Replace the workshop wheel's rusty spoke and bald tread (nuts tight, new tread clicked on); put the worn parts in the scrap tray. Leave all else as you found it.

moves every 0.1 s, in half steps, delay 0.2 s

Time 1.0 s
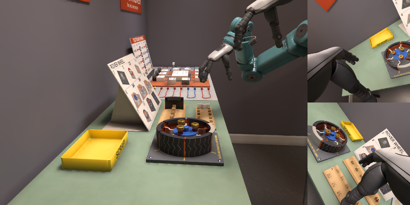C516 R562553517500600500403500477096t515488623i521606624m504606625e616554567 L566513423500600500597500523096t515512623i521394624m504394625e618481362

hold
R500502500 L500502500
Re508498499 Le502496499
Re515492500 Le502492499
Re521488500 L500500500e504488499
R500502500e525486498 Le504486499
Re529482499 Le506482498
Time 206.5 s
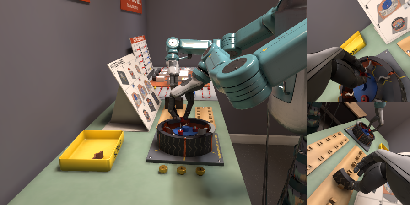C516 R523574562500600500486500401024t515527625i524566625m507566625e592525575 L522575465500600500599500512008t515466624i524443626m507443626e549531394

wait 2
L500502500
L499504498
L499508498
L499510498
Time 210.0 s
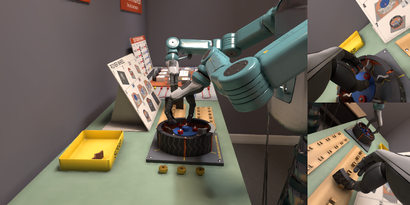C516 R523574562500600499486499401024t515527625i524566625m507566625e592525575 L522575463500600500600500505034t515478624i524429625m507429625e549531391

L491496373499572498500e558436328
L490502371499574498500e574428344
L490514377499574498500
L491530385502572499500
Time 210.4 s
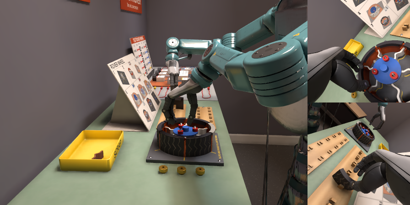C516 R523574561500600500487500401024t515527625i524566625m507566625e592525575 L520571442500600499592500460033t515477624i524429625m507429625e555519360

L491552419502564499500e538462454
L492572456502554499500e503490495
L495568483502536499500e489510512
L498550494501518502500e491512511
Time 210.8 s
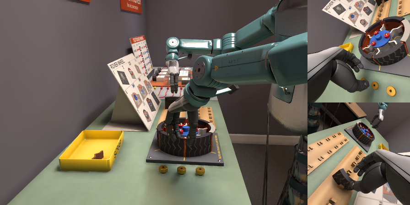C516 R523574561500600500486500401024t515527625i524566625m507566625e592525575 L519579419500600499557499418033t515477624i524429625m507429625e567507341

L499526498e494508508
L500510500500502500500
hold
L500500500
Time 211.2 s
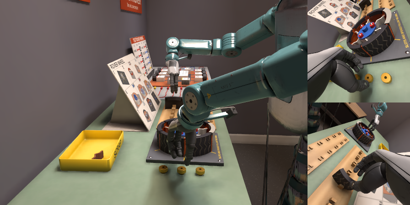C516 R523574561500600500486500401024t515527625i524566625m507566625e592525575 L518588417500600500546500411033t515477624i524429625m507429625e566509343

hold
L502506499
L500522500
L500536500
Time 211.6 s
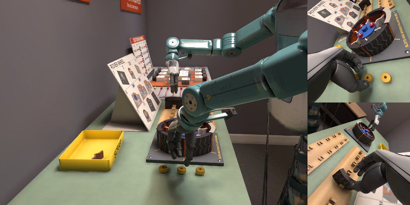C516 R523574561500600500486500401024t515527625i524566625m507566625e592525575 L518588418500600500546500411033t515477624i524429625m507429625e566509343

L500536500
L502528499
L500516500
L500506500
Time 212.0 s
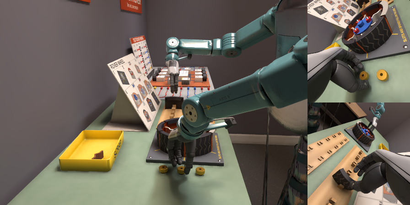C516 R523574561500600500486500401024t515527625i524566625m507566625e592525575 L518594418500600500546500411033t515477624i524429625m507429625e565512344

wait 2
Lt500496500i500503500m500504500
Lt500490500i500509500m500510500
Lt500489500i500511500m500511500
Lt500496499i499501500m500502500
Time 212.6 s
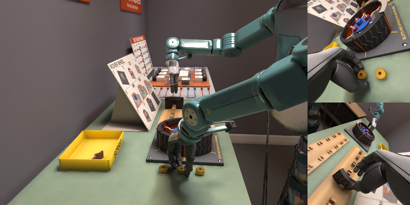C516 R523574561500600500486500401024t515527625i524566625m507566625e592525575 L518596417500600500546500411032t515477624i524430625m507430625e565513345

Lt501490497i499502499m499503498
Lt502482493i498506497m499506496
L500492500500498500500t501481494i499509497m499509496
L500474500500492500500i499510497m500509496
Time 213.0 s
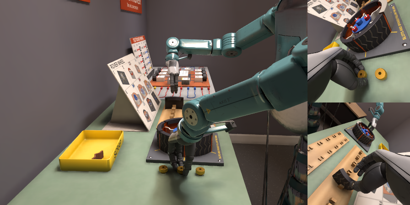C516 R523574561500600500486500401024t515527625i524566625m507566625e592525575 L518596417500600500546500411019t516470624i524435625m506436625e565513345

L500452500500482500500
L500426500500466500500
L502410512499450498500
L503406537499438498500
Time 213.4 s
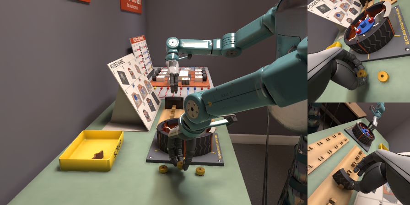C516 R523574561500600500486500401024t515527625i524566625m507566625e592525575 L518591417500600500551500414016t516468624i524436625m506436624e567511343

L505422568500434500500
L506456597501432502500e435542578
L509484615500432500500e418560619
L510496623500432500500e422566649
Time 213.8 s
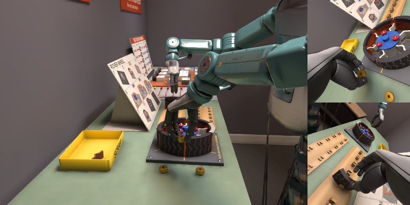C516 R523574561500600500486500401024t515527625i524566625m507566625e592525575 L519573425501600500581499441016t515468624i524437625m506436624e566511344

L512502622500434500500e438562667
L513504620500436500500e457550673
L513512605498444501500
L509522575498458501500
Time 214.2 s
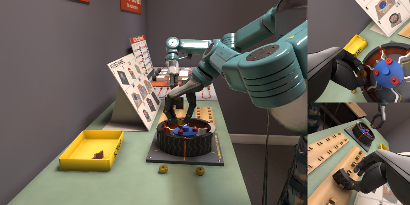C516 R523574561500600500486500401024t515527625i524566625m507566625e592525575 L521570449500600500599500487016t515468624i524437625m506436624e551524371

L507526542500474500500
L503516516500488500500
hold
hold
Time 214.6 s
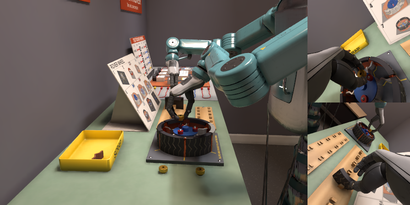C516 R523574562500600500486500401024t515527625i524566625m507566625e592525575 L522574465500600500598500519016t515468624i524437625m506436624e549531396

L504504501
L504508501t501484495i498508498m500508498
L504510501t501485495
L502508499t500486496m500507498
